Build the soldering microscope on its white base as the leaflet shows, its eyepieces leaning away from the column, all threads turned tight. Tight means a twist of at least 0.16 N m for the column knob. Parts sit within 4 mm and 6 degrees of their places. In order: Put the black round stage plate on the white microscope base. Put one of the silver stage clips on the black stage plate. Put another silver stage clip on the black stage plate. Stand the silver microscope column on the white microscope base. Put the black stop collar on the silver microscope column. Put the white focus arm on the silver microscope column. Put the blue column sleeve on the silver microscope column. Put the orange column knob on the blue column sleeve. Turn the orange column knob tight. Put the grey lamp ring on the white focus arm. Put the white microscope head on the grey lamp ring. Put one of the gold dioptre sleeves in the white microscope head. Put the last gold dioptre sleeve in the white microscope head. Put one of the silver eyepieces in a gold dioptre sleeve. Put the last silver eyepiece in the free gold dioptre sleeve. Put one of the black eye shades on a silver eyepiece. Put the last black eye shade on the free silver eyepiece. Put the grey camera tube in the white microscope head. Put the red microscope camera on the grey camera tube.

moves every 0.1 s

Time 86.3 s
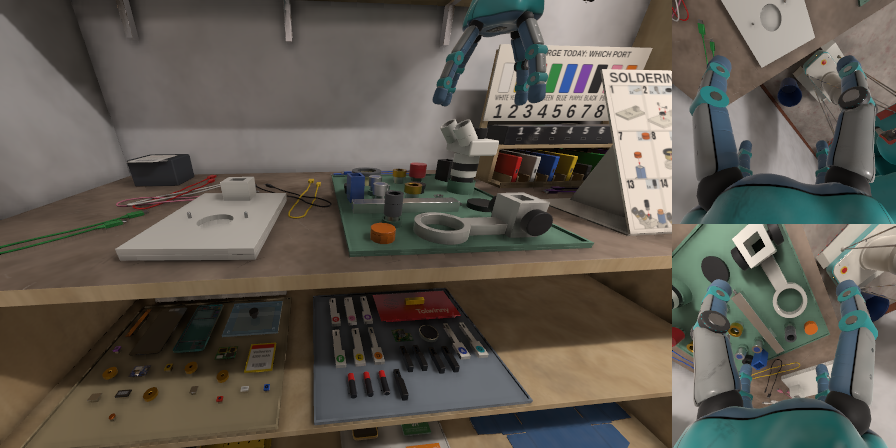C525 R550500347500600500405500469126t500427623i572500623m500572623r428500623e608458305 L442471321501600500595499532126t500573623i573500623m500427623r427500623e409433258 E481524

R500499499 L500498499
E490497
E465488
L501499499 E433478
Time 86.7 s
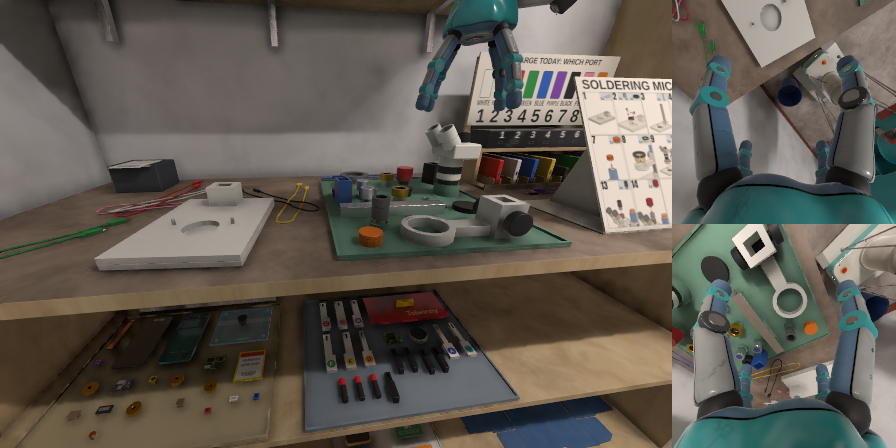C523 R540501350501600500408500462126t500427623i572500623m500572623r428500623e601458313 L435472317501600500592499539126t500573623i573500623m500427623r427500623e407433251 E477523

E407470
E401468
E416473
R501498499 E447483
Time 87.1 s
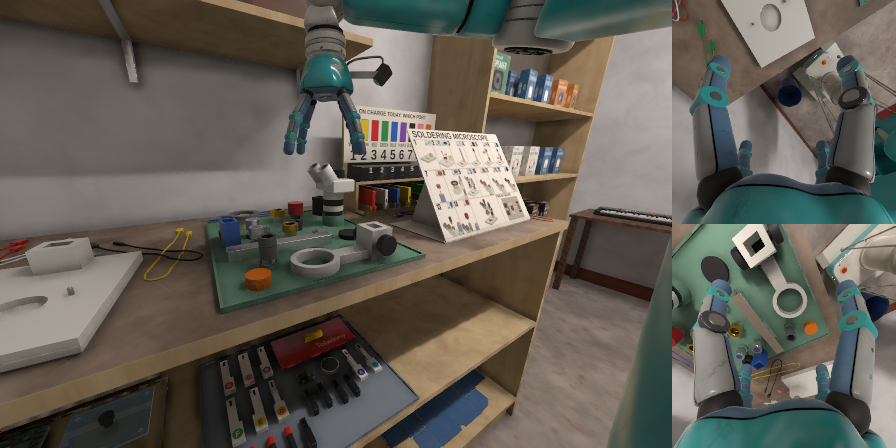C516 R490504358501600500429500429126t500427623i572500623m500572623r428500623e561461347 L406475287501600501570499571126t500573623i573500623m500427623r427500623e404436215 E454515

hold
hold
hold
hold
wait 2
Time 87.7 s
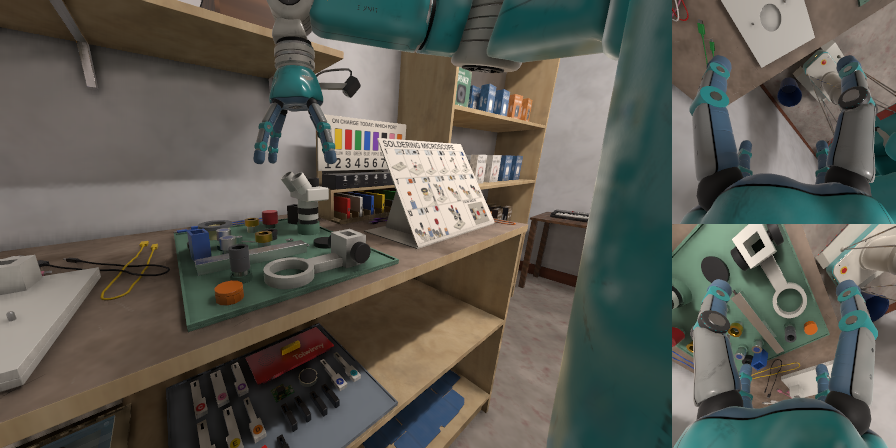C515 R483504357501600500433500426126t500427623i572500623m500572623r428500623e554462350 L403475282501600501566499575126t500573623i573500623m500427623r427500623e405436210 E451514

L498498485500498500500
L496497469500496500500
L493496453500494499500
L492497442499493499500
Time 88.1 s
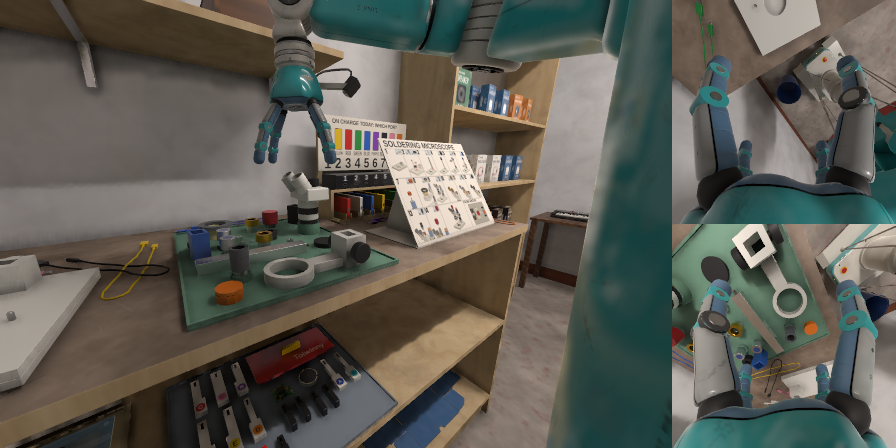C515 R483504357501600500433500426126t500427623i572500623m500572623r428500623e554462351 L401475270501600501562499579126t500573623i573500623m500427623r427500623e400434198 E451514

L491497436498492499500
L490496435498491499500e489498439
L490496437498492499500e494500441
L491497439498492499500e498504443
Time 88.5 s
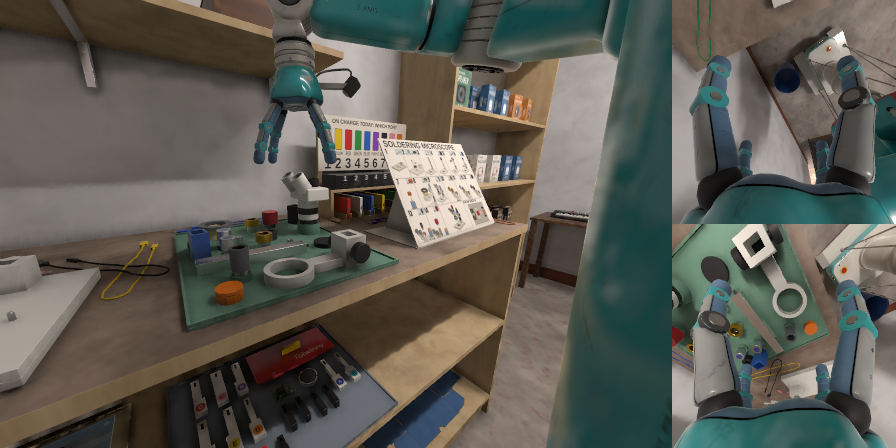C515 R483504357501600500433500426126t500427623i572500623m500572623r428500623e554462351 L396474242502600499552500586126t500573623i573500623m500427623r427500623e394434172 E451514

L492497446498493499500
L494497455499494499500
L496497468499496500500
L497498479499498500500
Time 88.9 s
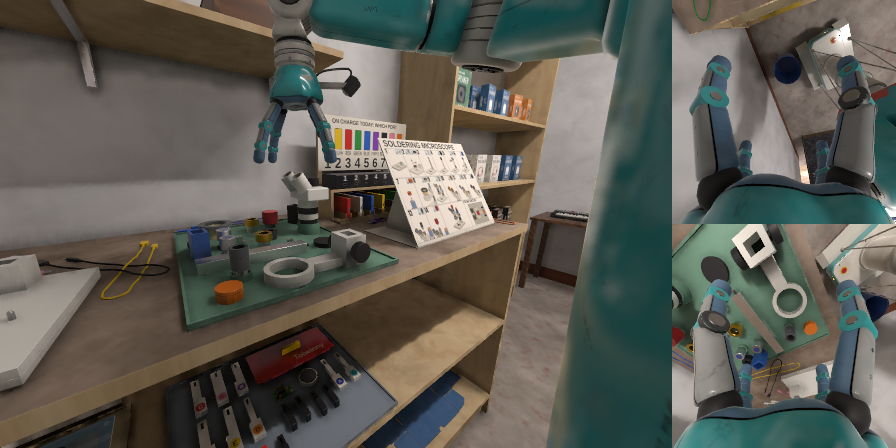C515 R483504357501600500433500426126t500427623i572500623m500572623r428500623e554462351 L393473223503600498544501590126t500573623i573500623m500427623r427500623e395437154 E451514

L499498490499499500500
hold
hold
hold
hold
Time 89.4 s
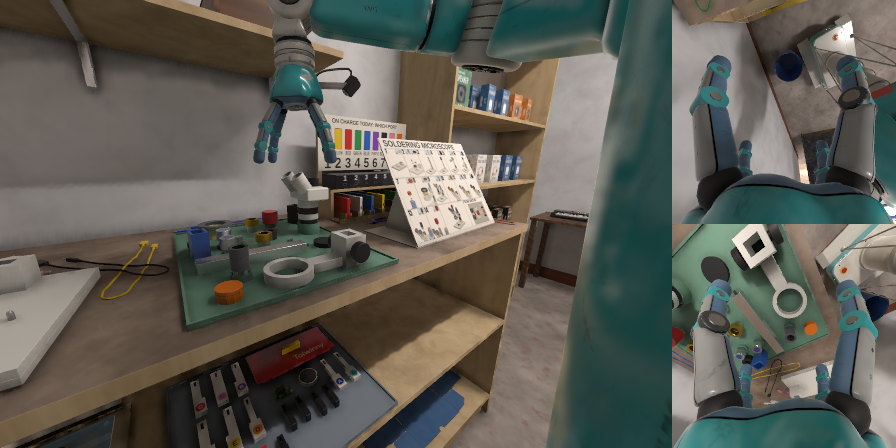C515 R483504357501600500433500426126t500427623i572500623m500572623r428500623e554462351 L393473220503600497543501590126t500573623i573500623m500427623r427500623e395437152 E451514

hold
L501498499
L501497499
hold
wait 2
